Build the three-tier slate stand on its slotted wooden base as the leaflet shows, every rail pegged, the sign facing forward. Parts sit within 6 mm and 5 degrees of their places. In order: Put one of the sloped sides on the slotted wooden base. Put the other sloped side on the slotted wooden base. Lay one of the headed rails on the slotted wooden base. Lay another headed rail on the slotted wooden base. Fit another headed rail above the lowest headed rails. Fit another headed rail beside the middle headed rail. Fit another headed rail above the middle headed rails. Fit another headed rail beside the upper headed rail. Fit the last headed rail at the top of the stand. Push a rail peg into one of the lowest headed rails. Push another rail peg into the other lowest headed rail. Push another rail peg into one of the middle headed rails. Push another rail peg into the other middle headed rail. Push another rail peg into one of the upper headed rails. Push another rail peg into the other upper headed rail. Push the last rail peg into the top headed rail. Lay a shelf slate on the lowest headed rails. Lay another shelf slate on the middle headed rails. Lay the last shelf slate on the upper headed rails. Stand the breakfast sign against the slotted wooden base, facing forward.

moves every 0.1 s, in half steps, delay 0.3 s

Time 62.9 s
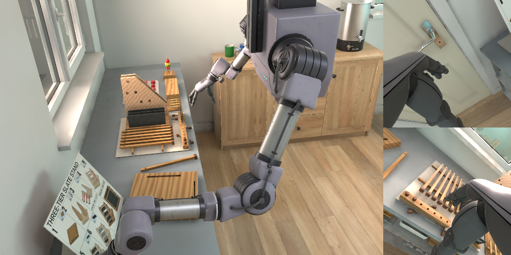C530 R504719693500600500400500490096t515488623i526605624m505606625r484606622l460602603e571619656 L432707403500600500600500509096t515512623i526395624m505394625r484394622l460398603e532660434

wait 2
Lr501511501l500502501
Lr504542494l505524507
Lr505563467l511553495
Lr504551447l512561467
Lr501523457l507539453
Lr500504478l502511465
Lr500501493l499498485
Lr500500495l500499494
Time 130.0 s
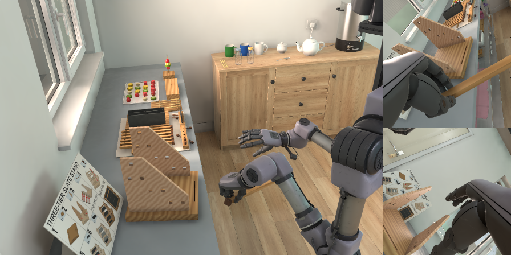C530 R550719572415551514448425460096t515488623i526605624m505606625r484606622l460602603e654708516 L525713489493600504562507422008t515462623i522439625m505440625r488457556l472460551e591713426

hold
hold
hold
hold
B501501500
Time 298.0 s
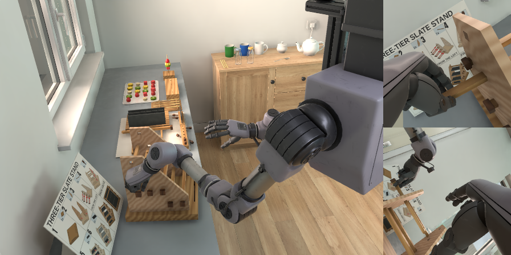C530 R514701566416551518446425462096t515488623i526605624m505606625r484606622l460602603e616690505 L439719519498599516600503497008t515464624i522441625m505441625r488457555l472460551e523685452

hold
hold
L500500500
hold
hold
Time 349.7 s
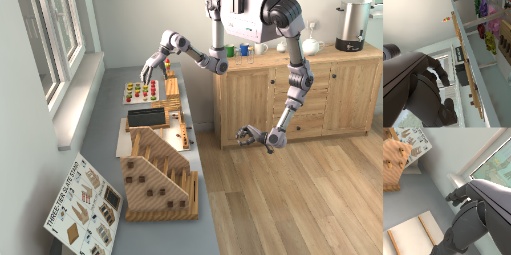C530 R443678679493600497420492440096t515488623i526605624m505606625r484606622l460602603e524678724 L542756655404524490517527405011t516472608i523435609m505456574r489460566l473463559e618673649

B517449547
B516450545
B515455541
B514457539
R500500500 B513460536
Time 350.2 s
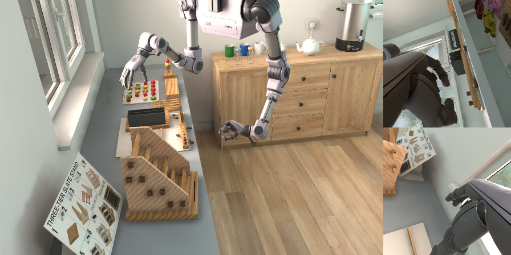C530 R422678673494600496432493427096t515488623i526605624m505606625r484606622l460602603e490678732 L524756667407525473533527409011t516472608i523435609m505456574r489460566l473463559e597673676

B512463533
B511466531
B510469528
B509473525
B507477521
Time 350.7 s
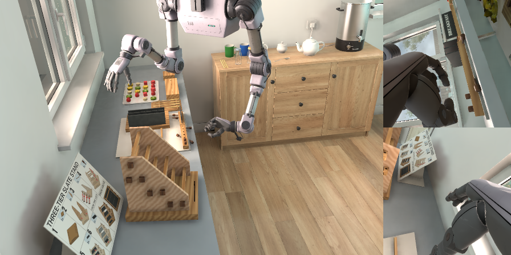C530 R405678666494600495443493418096t515488623i526605624m505606625r484606622l460602603e464678734 L506756674412524460546527415011t516472608i523435609m505456574r489460566l473463559e578673694

B506480518
B505483515
B504487512
B503491509
B502495505
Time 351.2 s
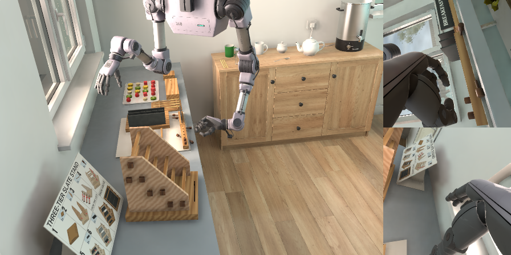C530 R393678659495600494452492413096t515488623i526605624m505606625r484606622l460602603e448678733 L494756678416524451554527420011t516472608i523435609m505456574r489460566l473463559e565673703

hold
hold
hold
B503497505
B510490515
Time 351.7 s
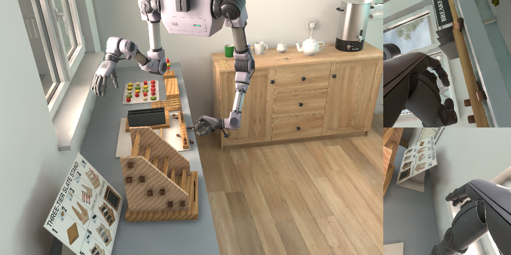C530 R390678657495600494454492411096t515488623i526605624m505606625r484606622l460602603e443678733 L490756678417524449556527422011t516472608i523435609m505456574r489460566l473463559e561673705

B515486522
B513487519
hold
hold
hold
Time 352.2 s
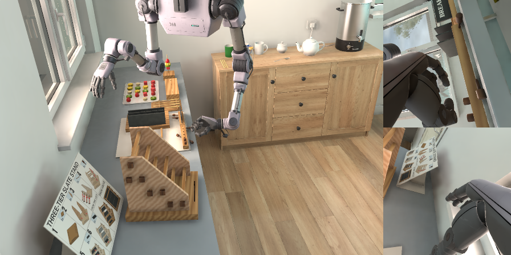C530 R388678652495600494457492410096t515488623i526605624m505606625r484606622l460602603e438678729 L487756677419524446559527424011t516472608i523435609m505456574r489460566l473463559e557672706

hold
hold
hold
L481508488498500499500
L460516476497500497500
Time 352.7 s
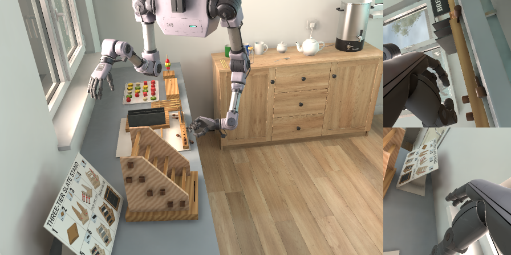C530 R387678650495600494459492409096t515488623i526605624m505606625r484606622l460602603e436678728 L486756676420524445560527425011t516472608i523435609m505456574r489460566l473463559e555672706

L450520468
L457520473
L468518477
L478512485
L490506494
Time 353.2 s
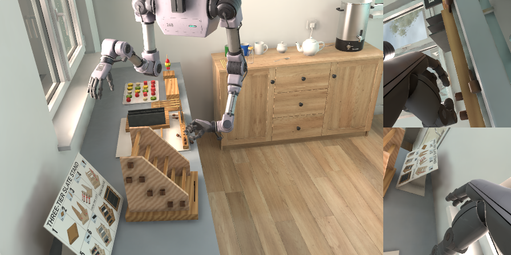C530 R387678650495600494459492409096t515488623i526605624m505606625r484606622l460602603e436678728 L479759672420524445560525424011t516472608i523435609m505456574r489460566l473463559e549675702

hold
hold
hold
R511518494502502490500 L503502499t500496500i500503500
R522536487506504479500 L504504500t500495500i500505500
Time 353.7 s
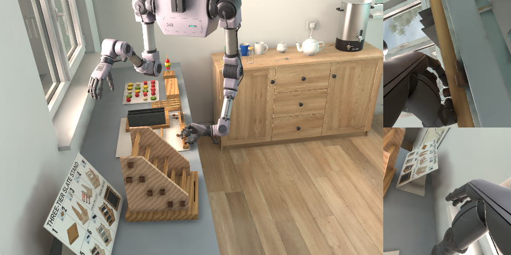C530 R387678650495600494459492409096t515488623i526605624m505606625r484606622l460602603e436678728 L474761668420525445560525424011t516472608i523435609m505456574r489460566l473463559e544677696

R531552480507506471500 L504504500
R534556479506506468500 Lt500497500i499505500
R538562478507506464500 Li499505500
R538562478509506465500 Lt501498500i500502500
R536560478509506465500 Lt501500499i500501499
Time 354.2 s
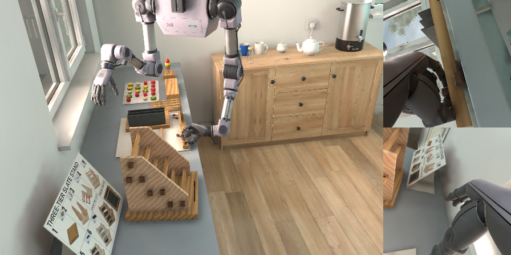C530 R393686647511599497456502410096t515488623i526605624m505606625r484606622l460602603e437678726 L474762668420525445560525424005t515467608i522440609m505456574r489460566l473463559e544677695

R536562478507508464500 Lt501498498i500502498m500500497r500500497l500500498
R536562479507508466500 Lt501500499i500502499
R538562480507506466500 Lt501498499i500503499m500500497r500500497l500500497
R538564478507506464500 Lm500500497r500499498
R536564478509506465500 Lr500499498l500499498
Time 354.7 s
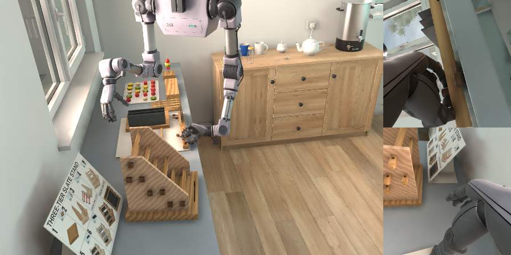C530 R403700642539592503455522414096t515488623i526605624m505606625r484606622l460602603e437678724 L474762668420525445560525424004t515467608i522442609m505456573r489460565l473463559e544677695

R538562478508508467500
R538562478507508466500 L502498501
R538562480507508466500 L502490501
R538564480507506466500 L500480500
R538564478508506467500 L500474500
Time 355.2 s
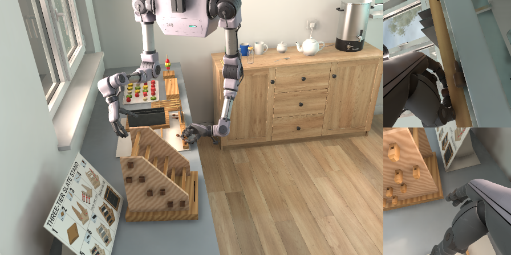C530 R415718635569572506461545420096t515488623i526605624m505606625r484606622l460602603e435678721 L474762668421525445560525424003t515467608i522442609m505456569r489459561l473462555e544677695

R538564480508508467500 L500472500
R532554482506508472500 L498462499
R526542488504506478500 L498452493500496500500
R515524493502502488500 L507448466499486502500
L515452433499476502500t500497499i500503499m500500499r500500499l500500499
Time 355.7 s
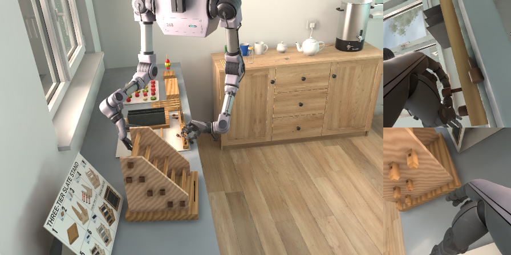C530 R425733630587549506472560425096t515488623i526605624m505606625r484606622l460602603e431677714 L475757668420525445560525424003t515468608i522442609m505456569r489459561l473462555e547675703

L519458411499468502500t501496499m500500498r500499498
L517464406499466502500i500504498m500500497l500499498
L514472402499464502500t501495499m500500497r500499498
L511476399499462502500m500500497r500499497l500499498
L506480395500462500500i500505498l500499498
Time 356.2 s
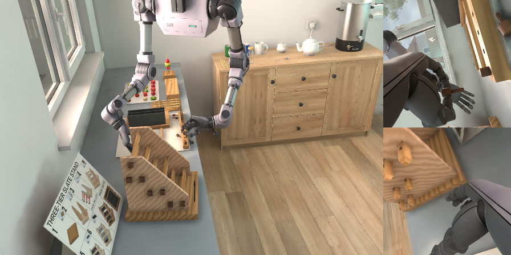C530 R429738628592539505477564427096t515488623i526605624m505606625r484606622l460602603e430677711 L478744653432525431573525437003t515467608i522443609m505456567r488458560l473462554e554671711

L501484397500462500500t501495498m500499498
L497488396499462502500
L493492395499462502500
L487498394500464500500
L484502397500464500500
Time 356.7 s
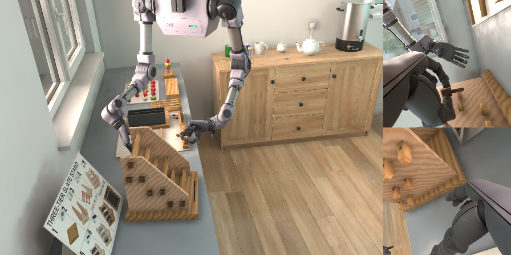C530 R429738629592540505477564427096t515488623i526605624m505606625r484606622l460602603e430677711 L481738628455525414588526461002t515467608i522443609m505456564r488457557l472460552e556672706

L486502420500470500500
L489504444500478500500
L492504469
Lt501496498i500504498
Lt501498499i500503499m500500501
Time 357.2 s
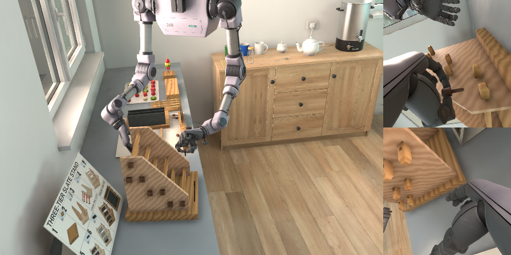C530 R429738628592540505477564427096t515488623i526605624m505606625r484606622l460602603e430677711 L479737600485524404596527492003t515467608i522443609m505455563r488457556l472460551e548677694

Lm500501503r500501502l500501502
L500502500i500502499r500501503
L499512491497500503500t500497499m500501503l500501502
L498520482495500507500
L499524480
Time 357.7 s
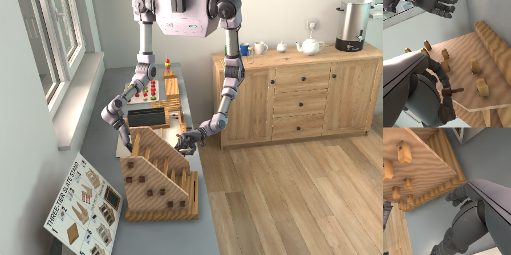C530 R429738629592540505477564427096t515488623i526605624m505606625r484606622l460602603e430677711 L478738598488524404596527494003t515467608i522443610m505456565r488458557l472461552e546677691

L501522487
L501518496499500502500
L500510500
L498506499
hold
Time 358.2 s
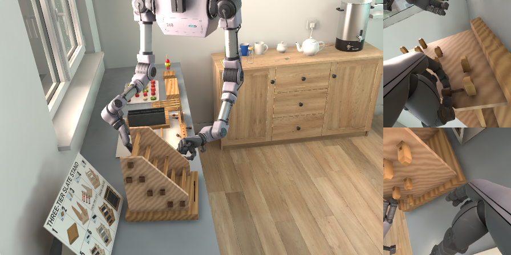C530 R429738629592540505477564427096t515488623i526605624m505606625r484606622l460602603e430677711 L478742595487522403595530494003t514467608i522443610m505456567r488458559l473461554e543678683

hold
hold
L502494501
L502486501t502497499i500504498
hold
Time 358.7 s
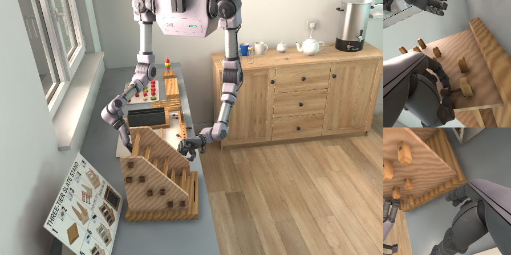C530 R429738629592540505477564427096t515488623i526605624m505606625r484606622l460602603e430677711 L478744594487521403595531494002t514467608i522443610m505456567r488458559l473461554e542678681

L500494500i500503499
Ll500500501
Lr500501501
L500502500498500499500t501498499i500503498m500500501
L498506499494500500500
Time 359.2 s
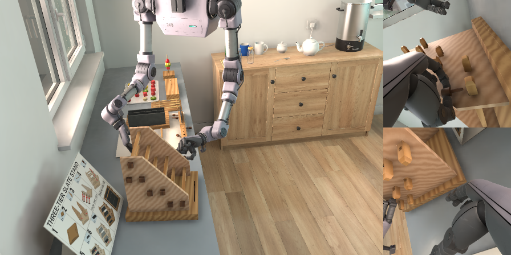C530 R429738629592540505477564427096t515488623i526605624m505606625r484606622l460602603e430677711 L478742594487521403595531494003t515467608i522443610m505456567r488458559l473461554e544678683

L497508497489500500500
L499508497491500501500
L501508498
L500506500
hold
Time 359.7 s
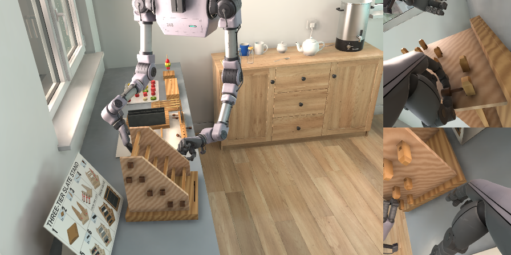C530 R429738629592540505477564427096t515488623i526605624m505606625r484606622l460602603e430677711 L478743594487517402595530492003t515468608i522443609m505456568r489459560l473461555e542678680

hold
hold
L500494500
L500486500
L502488501
hold
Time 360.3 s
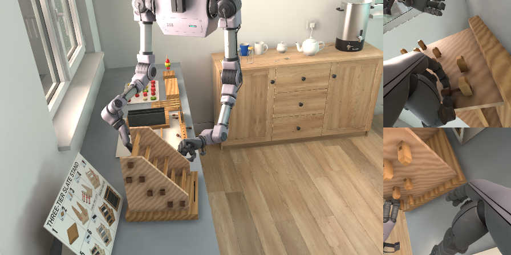C530 R429738629592540505477564427096t515488623i526605624m505606625r484606622l460602603e430677711 L478744594487515402595530492003t515468608i522443609m505456568r489459560l473461555e541678678

hold
hold
L501506503503500499500
L500512504507500498500
L500512504
L499510502
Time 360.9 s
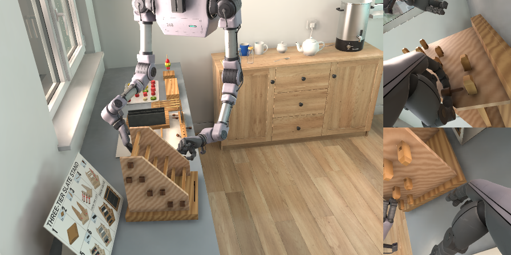C530 R429738629592540505477564427096t515488623i526605624m505606625r484606622l460602603e430677711 L478742594487516402595530492003t515468608i522443609m505456568r489459560l473461555e542678680

hold
Lt501497499
Li500502500
Lt501497499m500500499r500499499l500500499
Li500502499m500500498
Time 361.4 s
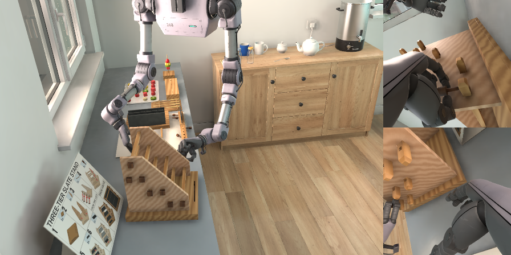C530 R429738629592540505477564427096t515488623i526605624m505606625r484606622l460602603e430677711 L478744595487519403595530493001t515466608i522445608m505456568r489459560l473461555e542678680

L500492500t500497499i500503499r500499498
L500486500t500497500l500500499
L502488501t500497500m500500499
Lt500497499i500502499m500499498r500500499l500499499
Lt500500502i500501502m500500508r500502508l500501506
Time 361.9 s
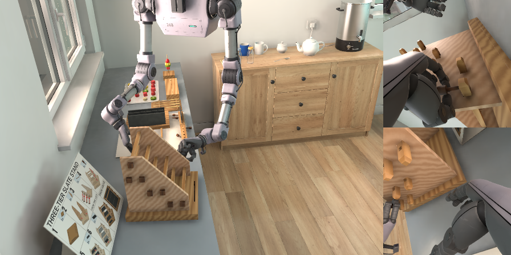C530 R429738629592540505477564427096t515488623i526605624m505606625r484606622l460602603e430677711 L478744595487519403595530493000t516464607i521447608m505456566r488458559l473461554e542678680

L498500499t500497502i500502502
hold
Lt500495500m500500503
Lt500497498i500504498m500501500r500500499
Lm500500497r500500497l500500498
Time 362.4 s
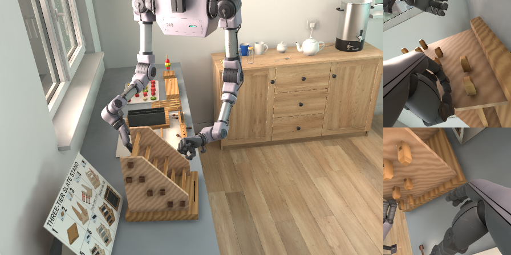C530 R429738629592540505477564427096t515488623i526605624m505606625r484606622l460602603e430677711 L478742595487519403595530493000t516461608i521449609m505457571r489460564l473462558e543678682

Lm500500497
Lt501497498m500500497r500500497l500500497
L500500504t501498499i500502499l500500499
L501500515t500503500i500496500m500500501r500500501l500500501
L500500522t500509500i501488500m500500503r500500503l500500503
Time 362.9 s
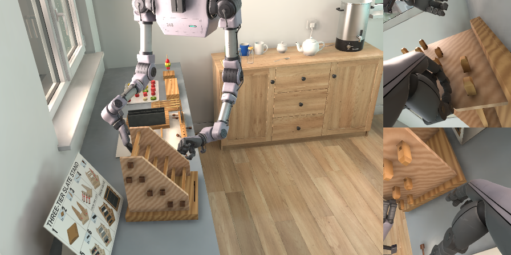C530 R429738629592540505477564427096t515488623i526605624m505606625r484606622l460602603e430677711 L478742595487519403595530493000t515460609i521450610m505456572r489460564l473462558e543678682

L501502524t500512501i501486500m500500504r500500504
L501502520t500509500
hold
hold
hold
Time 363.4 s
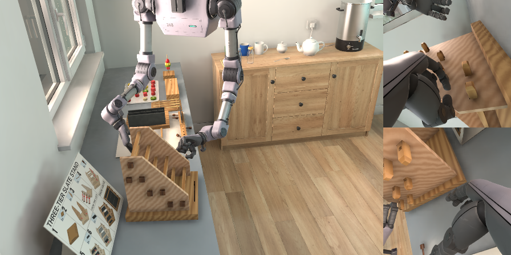C530 R429738629592540505477564427096t515488623i526605624m505606625r484606622l460602603e430677711 L478742598487519403595530493000t515465608i522443610m505457572r489460564l473462558e543678685

hold
Rm500499500
Rm500488501r501494501l500499500
Rm500457488r503467498l504482506
Ri500499500m500442464r505439474l510452499
Rm500456454r504445453l512439474
Rm500480465r502470450l508457454
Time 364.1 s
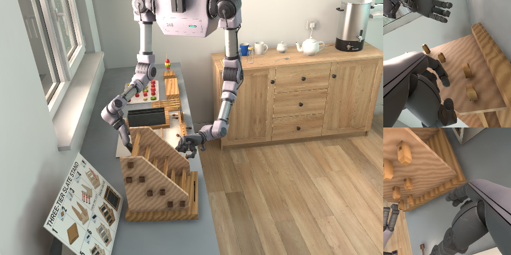C530 R429738629592540505477564427096t515488623i526605624m505606625r484606622l460602603e430677711 L478742600487519403595530493011t515472608i522435610m505457574r489460566l473462559e544678686

Rr500493469l503483459
Rm500498493l500499479
Rm500499495r500499496
R503496510497496501500t500503501i499493501l500500498 L503500510
R508488529492488503500t500506501i499489501r500500499l500500499 L511500528
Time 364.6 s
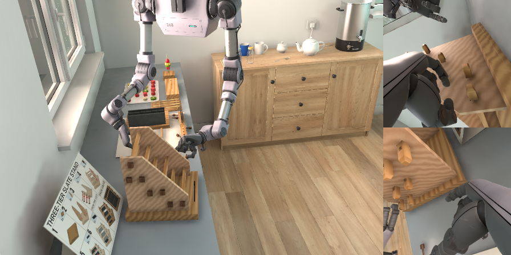C530 R429738629592540505477564427072t515488623i526604624m505544579r489541570l473537566e430677711 L478742600487519403595530493011t515472608i522435610m505457574r489460566l473462559e544678686

R516480553486478508500t500509501i499487501 L523500552
R520472570483472511500t500510501i499489497 L533500570
R523470575481470510500t500510499i499490492 L535500571
R522468577481468510500t500511494i499490488 L527500558
R522468577481468510500t500511489i499491487 L517500539
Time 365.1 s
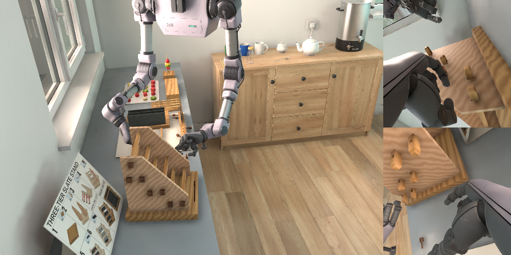C530 R430736633590542509480561423062t515492624i525595626m505543574r489540566l473537560e432678716 L480742603487519403595530493011t515472608i522435610m505457574r489460566l473462559e546677691

R523468575481468510500t500511486i499491492
R525468576481468510500t500510489i499490496
R523468575481468510500t500510494i499490499
R524468578481466510500t500510498i499495500 L500500500
R522468577481468510500t500507499i499495500
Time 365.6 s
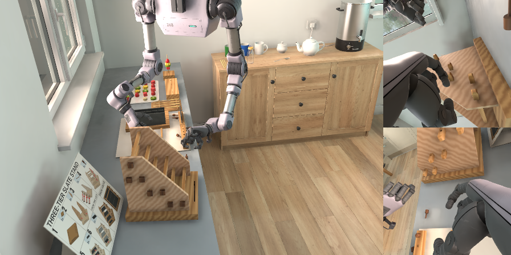C530 R436728655579555526500543410033t515512614i524576611m505543574r489540566l473537560e438678734 L486742618487519403595530493011t515472608i522435610m505457574r489460566l473462559e550675701

R522470572484470509500
R519476563486474508500
R514484542490482505500
R505492519t500501500
R500498504500498500500
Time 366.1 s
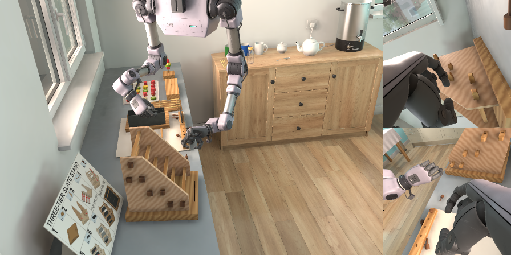C530 R441720676564568536523529407015t516524608i523566610m505543574r489540566l473537560e443675751 L486742618487519403595530493011t515472608i522435610m505457574r489460566l473462559e550675700

Rt500501500
Rt500499500i500499500
Rt500502500i500497499m500500499r500500499l500500499
Rt500501500i500499500m500500501r500500499
Ri500499500m500500501 B504505506
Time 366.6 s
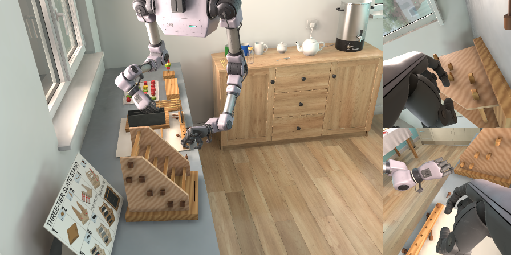C530 R443718682559571538529525408013t516526608i523565610m505543574r489540566l473537560e445673756 L486742618487519403595530493011t515472608i522435610m505457574r489460566l473462559e550675700

Rt500502500i500502500m500500501r500500501 B512514517
Rr500500501l500500501 B522524529
Rt500501500i500501500 B530534540
L502498494 B536541549
B540546556
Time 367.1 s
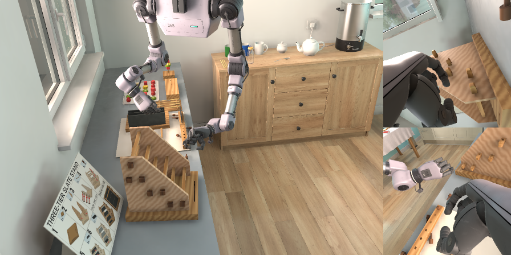C530 R445718676558571540532525409011t516528608i522564609m505543575r489540566l473537559e445673752 L491743614490519402595530496011t515472608i522435610m505457574r489460566l473462559e552675699

B540547557
B539547555
B536543551
B532537545
B525529536
